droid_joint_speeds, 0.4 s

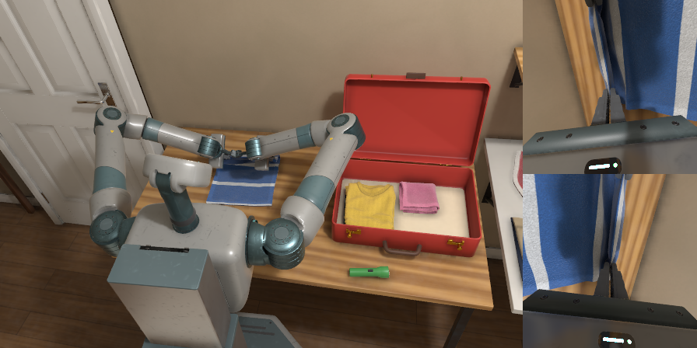R joints 97 24 -114 112 46 -72 13, 690 -86 797, 63 -2 -77, 77 -2 63, 4. L joints 102 25 -120 112 47 -66 13, 693 95 797, 63 -1 -78, -78 2 -63, 4. Torso joints 574. Base. Camera -578 -393 2050, 67 19 -72, 15 -98 -11

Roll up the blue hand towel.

[-0.08, -0.01, -0.08, 0.20, -0.40, -0.23, 0.26, 0.97, -0.11, 0.01, -0.04, 0.22, -0.45, -0.26, 0.30, 0.98, 0.000, 0.000, 0.000, 0.000]
